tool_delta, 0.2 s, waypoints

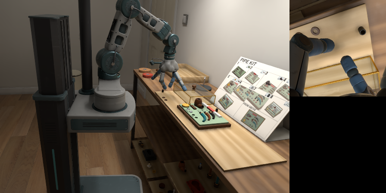R 159 405 1204, 4 100 2, 74 -5 67, 22, tips 0 -21 158, 124 0 138, 0 20 157, -124 0 138. Base. Camera 474, 2 37 93, 100 -6 0

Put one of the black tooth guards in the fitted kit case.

R533515506505502502501i500500500r500500500 B500500500
